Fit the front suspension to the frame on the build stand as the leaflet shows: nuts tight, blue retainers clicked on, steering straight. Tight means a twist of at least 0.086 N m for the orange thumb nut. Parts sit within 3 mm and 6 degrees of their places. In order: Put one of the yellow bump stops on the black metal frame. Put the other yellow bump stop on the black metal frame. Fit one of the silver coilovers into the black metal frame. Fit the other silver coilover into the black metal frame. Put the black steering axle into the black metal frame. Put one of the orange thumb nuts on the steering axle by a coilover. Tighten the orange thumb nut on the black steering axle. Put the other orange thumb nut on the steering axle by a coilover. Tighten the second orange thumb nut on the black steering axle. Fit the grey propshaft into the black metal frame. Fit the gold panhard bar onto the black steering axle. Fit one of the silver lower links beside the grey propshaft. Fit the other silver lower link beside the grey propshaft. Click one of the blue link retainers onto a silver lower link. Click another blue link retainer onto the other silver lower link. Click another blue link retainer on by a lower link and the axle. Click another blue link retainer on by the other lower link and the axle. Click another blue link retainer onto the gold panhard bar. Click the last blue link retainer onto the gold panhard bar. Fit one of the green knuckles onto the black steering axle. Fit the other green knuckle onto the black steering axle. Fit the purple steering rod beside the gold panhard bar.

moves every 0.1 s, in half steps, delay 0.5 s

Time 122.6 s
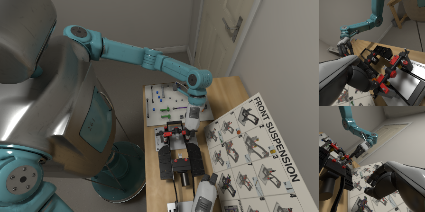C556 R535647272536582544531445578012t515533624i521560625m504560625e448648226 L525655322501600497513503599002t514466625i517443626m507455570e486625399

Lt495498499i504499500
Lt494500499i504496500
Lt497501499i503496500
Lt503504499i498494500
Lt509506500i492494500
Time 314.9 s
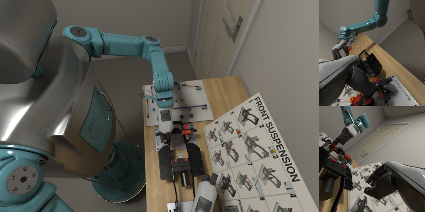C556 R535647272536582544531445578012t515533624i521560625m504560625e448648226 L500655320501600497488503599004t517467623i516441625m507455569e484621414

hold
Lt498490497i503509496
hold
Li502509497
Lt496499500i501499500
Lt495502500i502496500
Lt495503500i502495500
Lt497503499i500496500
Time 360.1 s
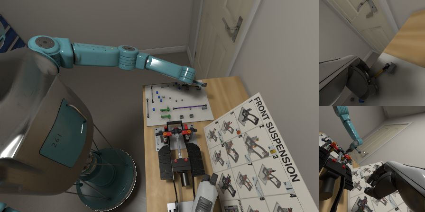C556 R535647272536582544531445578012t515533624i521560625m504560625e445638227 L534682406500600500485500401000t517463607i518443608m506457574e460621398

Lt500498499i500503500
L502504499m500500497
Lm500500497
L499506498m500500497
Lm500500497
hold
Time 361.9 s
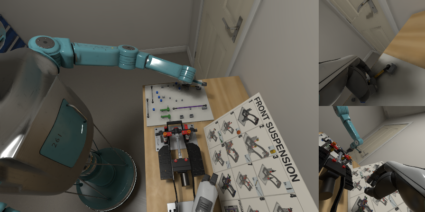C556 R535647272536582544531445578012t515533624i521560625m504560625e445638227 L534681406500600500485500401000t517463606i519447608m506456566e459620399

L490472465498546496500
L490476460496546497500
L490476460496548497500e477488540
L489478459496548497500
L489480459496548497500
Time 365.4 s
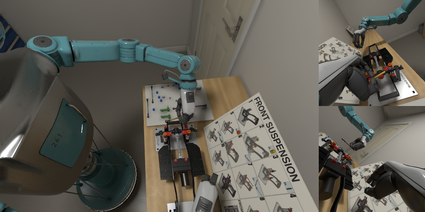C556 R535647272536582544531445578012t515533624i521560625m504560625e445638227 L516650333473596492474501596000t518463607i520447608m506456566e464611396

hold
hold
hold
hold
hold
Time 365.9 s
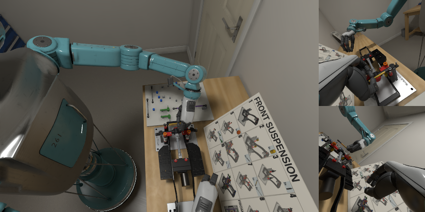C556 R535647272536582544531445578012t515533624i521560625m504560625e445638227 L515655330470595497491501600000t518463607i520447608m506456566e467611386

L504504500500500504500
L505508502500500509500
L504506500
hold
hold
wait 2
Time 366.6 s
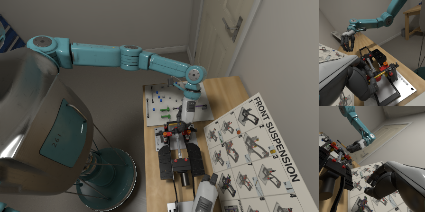C556 R535647272536582544531445578012t515533624i521560625m504560625e445638227 L515655330469595497491500600000t518463607i520447608m506456566e467611385

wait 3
L499502498499502503500
L499504498
L499508498
L500510500
L500510500
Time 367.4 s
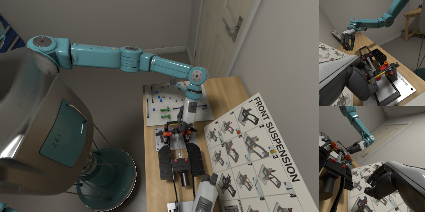C556 R535647272536582544531445578012t515533624i521560625m504560625e445638227 L515656330467594497491500600000t518463607i520447608m506456566e468611383

L500508500
L500510500
L500512500
L501514502
L500498500
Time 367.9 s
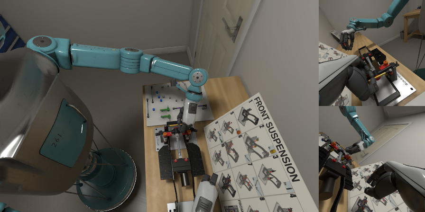C556 R535647272536582544531445578012t515533624i521560625m504560625e445638227 L515657330466594497492501600000t518463607i520447608m506456566e468611381

L500496500
hold
hold
hold
hold
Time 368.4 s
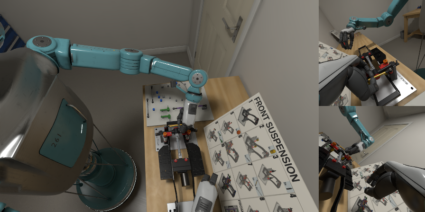C556 R535647272536582544531445578012t515533624i521560625m504560625e445638227 L515659330466594497492501600000t519463606i520447607m506456566e468611380

L500502500
L498506501502498499500
L498510501
L501514502
L501514502
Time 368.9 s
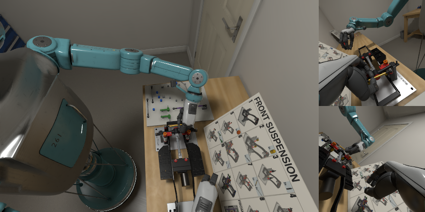C556 R535647272536582544531445578012t515533624i521560625m504560625e445638227 L515658329466594497492500600000t518463607i520447607m506456566e468611381

L500498500
L500498500
hold
hold
hold
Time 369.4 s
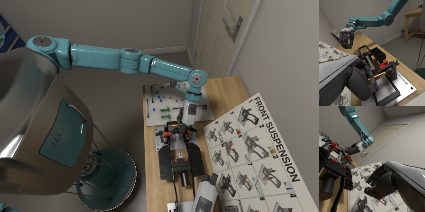C556 R535647272536582544531445578012t515533624i521560625m504560625e445638227 L515659329466594497491500600000t519463606i520448607m506456566e467612381

hold
L500494500
L500488500
L500484500
L500484500
hold
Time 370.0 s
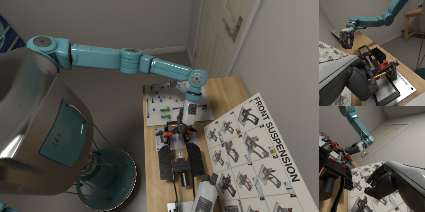C556 R535647272536582544531445578012t515533624i521560625m504560625e445638227 L515659329466594497491500600000t518463607i520447607m506456566e467612381

L500494500
hold
Lt500496498
Lt500497498i500502500
hold
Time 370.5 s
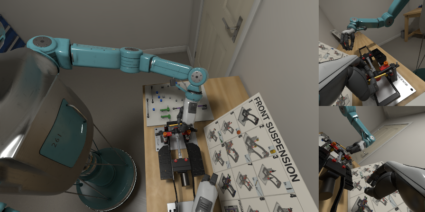C556 R535647272536582544531445578012t515533624i521560625m504560625e445638227 L515656330466594497491500600000t518463607i520447608m506456566e468611382

hold
L500492500t500498499
L500484500t500497499
L500482500
L500484500i500502499
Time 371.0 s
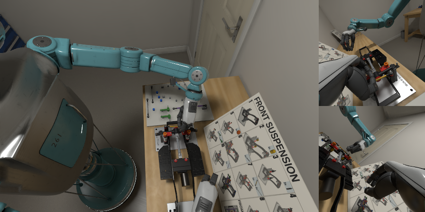C556 R535647272536582544531445578012t515533624i521560625m504560625e445638227 L515655330466594497491500600000t518461606i520449607m506456566e468610382

L500490500
hold
L500500500
hold
hold
hold
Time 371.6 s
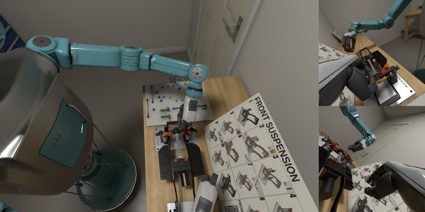C556 R535647272536582544531445578012t515533624i521560625m504560625e445638227 L515652330466594497491500600000t518461606i520449607m506456566e468609383

hold
L502506499500502496500t500498499i500501500m500500501
L501512497499504489500t500501499i499497500m500500502
L501516497500506487500t500504500i499492500m500501507
L502516499501506488500t500506501i499491501
L501516497501506488500t500505501i499493501
L501514497500506487500m500500502
L502514499499506487500m500500502
L502512499500504491500
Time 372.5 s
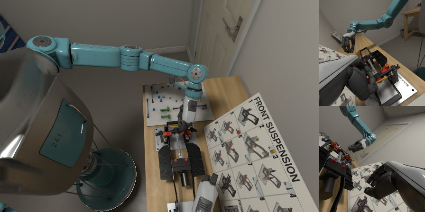C556 R535647272536582544531445578012t515533624i521560625m504560625e445638227 L515653329470596498493500600000t517461606i519448607m506456567e468610384

L502508499500502496500
hold
L500500500
hold
hold
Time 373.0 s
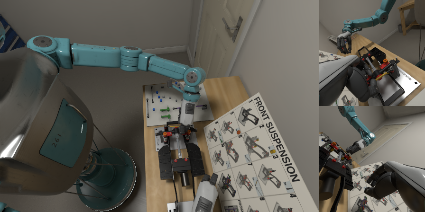C556 R535647272536582544531445578012t515533624i521560625m504560625e445638227 L516657329481598499499500600004t517467607i518440608m506457574e466613386

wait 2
L500502500
L500506500
L500508500
L500508500502500499500
L500508500
L500510500
L500508500
hold
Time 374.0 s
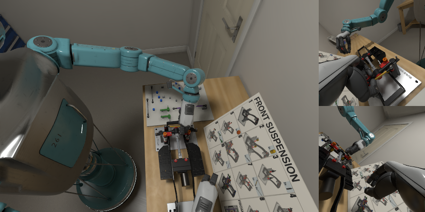C556 R535647272536582544531445578012t515533624i521560625m504560625e445638227 L517658329482598499499500600004t517467607i518440608m506457575e466613386

hold
Lt500495500i500504501
hold
Li500504501
Lt500501499i500504500
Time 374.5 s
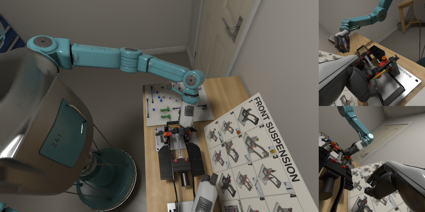C556 R535647272536582544531445578012t515533624i521560625m504560625e445638227 L517660328483598500499500600003t517467607i518440607m506457575e466614386

Lt500502499i500504500
Li500505500
Lt500499499i500500499m500500499
Lt500496499i500501499m500500497
hold
Lm500500497
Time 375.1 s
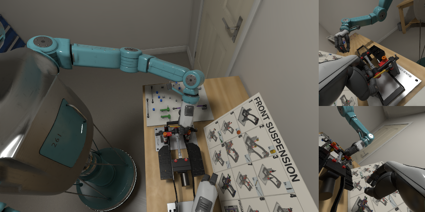C556 R535647272536582544531445578012t515533624i521560625m504560625e445638227 L517660329483598500499500600000t517464607i519445607m506457575e466614386

Lt501498499m500500497
Lm500500497
Lm500500497
Lm500500497
L500498500
L500494500
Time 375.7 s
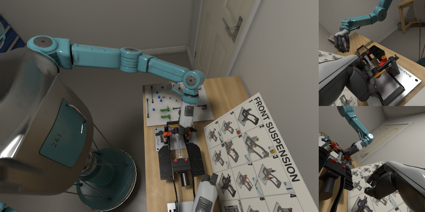C556 R535647272536582544531445578012t515533624i521560625m504560625e445638227 L517660329483598500499500600000t517464606i519447607m507457571e466614386

L500492500
L500490500t500499500
L500492500m500500501
L500492500
hold
hold
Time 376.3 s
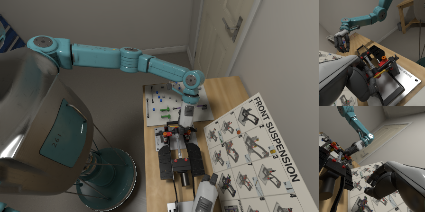C556 R535647272536582544531445578012t515533624i521560625m504560625e445638227 L516660329483598500499500600000t518463606i519447607m507456567e466614386

hold
L500500500
hold
hold
hold
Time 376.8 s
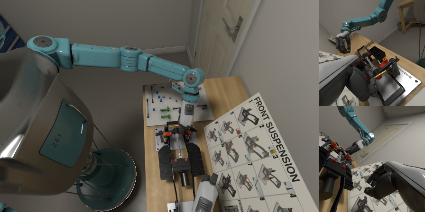C556 R535647272536582544531445578012t515533624i521560625m504560625e445638227 L516658329483598500499500600000t518463606i519447607m507457568e466613386

L501500502499496498500
L501500506499492498500
L501500506500490500500t499499500
L501500506500490500500i500502499
L502500504
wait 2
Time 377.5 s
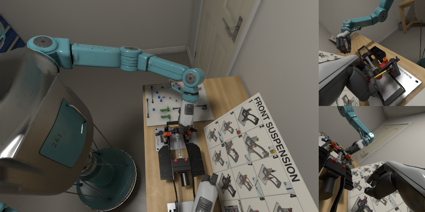C556 R535647271536582544531445578012t515533624i521560625m504560625e445638227 L517658329483599500497500600000t518463606i519447607m507457568e466613387

hold
Lt500498499
hold
hold
L500502500
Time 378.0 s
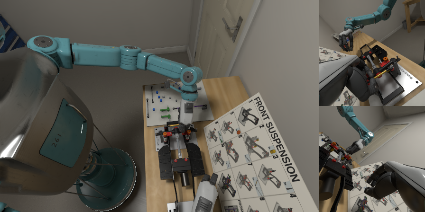C556 R535647272536582544531445578012t515533624i521560625m504560625e445638227 L517658330483599499492500600000t517463606i519447607m507457568e465614390

L500504500
L500506500
L500506500
L500504500
L500504500
L500506500
L500506500
L500504500
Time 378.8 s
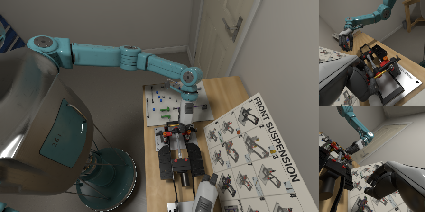C556 R535647272536582544531445578012t515533624i521560625m504560625e445638227 L517658330483599499492500600000t517463606i519447607m507457568e465615390

hold
hold
hold
hold
hold
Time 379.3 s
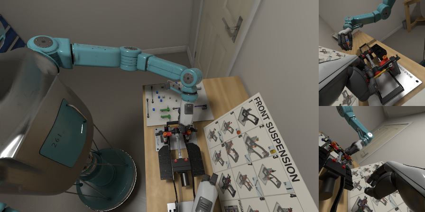C556 R535647272536582544531445578012t515533624i521560625m504560625e445638227 L517660330483599499492500600000t517463606i519447607m507457568e465615389

Lt500499500i500501500
Lt500501500i500501500
Li500499500
Lt500502500i500498500
Lt500503500i500497500
Lt500504500i499496500
Lt500502500i499495500m500500502
Li499495500
Li499495500m500500502
Li499496501m500500502
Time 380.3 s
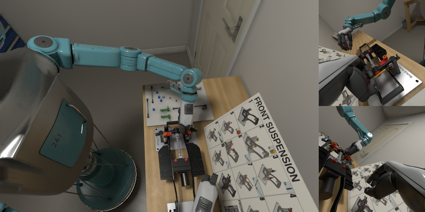C556 R535647272536582544531445578012t515533624i521560625m504560625e445638227 L517660330483599499492500600000t517464606i519446607m507456568e465615389

Li499496501
Lm500500502
L502496499
L502486499
L501476502500504500500e504482505
L493470508500512500500
L484472517499522498500i500501500m500500501
L475482523501530497500i500502500m499500502
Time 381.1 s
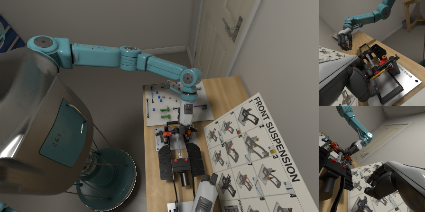C556 R535647272536582544531445578012t515533624i521560625m504560625e445638227 L517660330483599499492500600004t517467606i518440607m507457571e465615390

L469492528501536497500
L467498529498538496500
L466502531498538496500
L463504535498538496500
L462506536499538498500
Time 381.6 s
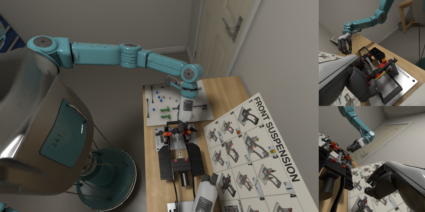C556 R535647272536582544531445578012t515533624i521560625m504560625e445638227 L515654332484599500501500600005t517467606i518438608m507457572e465612391

L462508536499538498500
L463510533499538498500
L462512536498538496500
L462512536498538496500
L462514538497538499500e488500526
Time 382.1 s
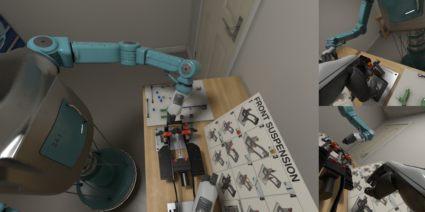C556 R535647272536582544531445578012t515533624i521560625m504560625e445638227 L507654340489599504534500594004t517467606i518439608m506457574e464613396

L463516535497538499500
L463516535497536499500
L462516536497536499500e486494527
L462518536497538499500e487488528
L463520535496538497500e489484529
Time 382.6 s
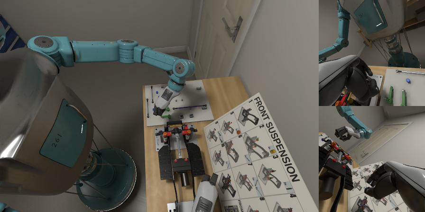C556 R535647272536582544531445578012t515533624i521560625m504560625e445638227 L497656350494600505564500577004t517467606i518439608m506457574e460615402

L465522534497538499500e488490526
L467522533497536499500e488492521
L468526531496536500500e487492519
L472530529496536500500e490494516
L478536524497532499500e492504511
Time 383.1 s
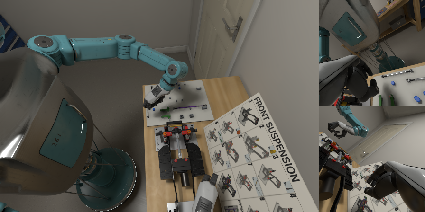C556 R535647272536582544531445578012t515533624i521560625m504560625e445638227 L487661359497600504586500551004t517467606i518439608m506457574e457614409

L484536514498522501500e495510503
L492532506
L498522501500502500500
hold
L500502500
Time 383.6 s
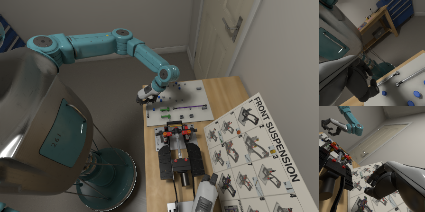C556 R535647272536582544531445578012t515533624i521560625m504560625e445638227 L478667367500600501598500519004t517467606i518439608m506457574e454612415

hold
hold
hold
hold
hold
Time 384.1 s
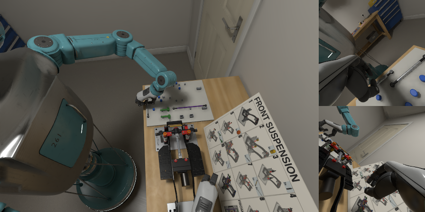C556 R535647272536582544531445578012t515533624i521560625m504560625e445638227 L476674369500600500600500509004t517467606i518439608m506457574e453614415

L500502500
L500508500
L500512500
L500512500
L500512500
L502512499
L502512499
L500512500
L500512500
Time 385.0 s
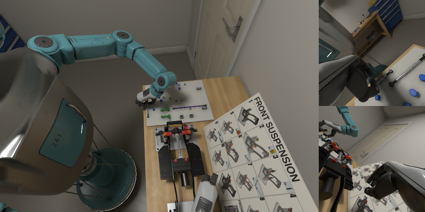C556 R535647272536582544531445578012t515533624i521560625m504560625e445638227 L476676369500600500600500509004t517467606i518439608m506457574e453614415

L500512500
L500512500
L500512500
L500512500
L500510500
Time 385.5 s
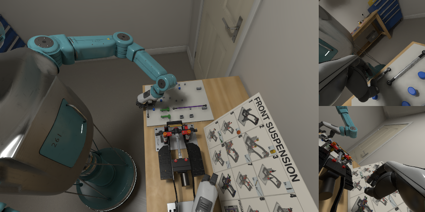C556 R535647272536582544531445578012t515533624i521560625m504560625e445638227 L476679369500600500600500509004t517467606i518439608m506457574e453616414

L500510500
L500510500
L500508500
Lt501500501
L500500500
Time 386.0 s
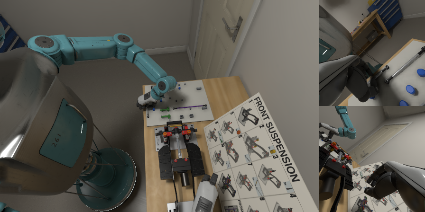C556 R535647272536582544531445578012t515533624i521560625m504560625e445638227 L476682369499600500600501509004t517467606i518439608m506457574e453617413

Lt501500502
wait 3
Lt500501502
L498502501t500496501
hold
L498504501t500496500
hold
hold
Lt500502500
